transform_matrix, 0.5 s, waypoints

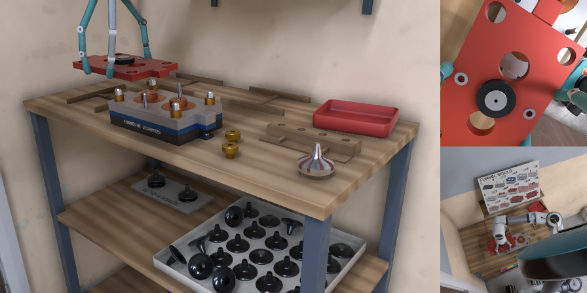R 461 137 115, -3 0 -100, -99 -13 3, 125, tips 0 -91 198, 34 44 203, -41 44 205. Base. Camera 12 -693 311, 62 68 -39, 74 -68 -2
matrix: 0.129 -0.991 -0.032 0.461 -0.992 -0.129 -0.003 0.137 -0.001 0.032 -0.999 0.115; gripper: 0.125; thumb: 0.000 -0.091 0.198; index: 0.034 0.044 0.203; middle: -0.041 0.044 0.205
base: 0.000 0.000 0.000

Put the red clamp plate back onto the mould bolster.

matrix: 0.138 -0.990 -0.035 0.470 -0.990 -0.138 -0.011 0.019 0.006 0.036 -0.999 0.117; gripper: 0.110; thumb: 0.000 -0.040 0.203; index: 0.014 0.008 0.200; middle: -0.023 0.015 0.204
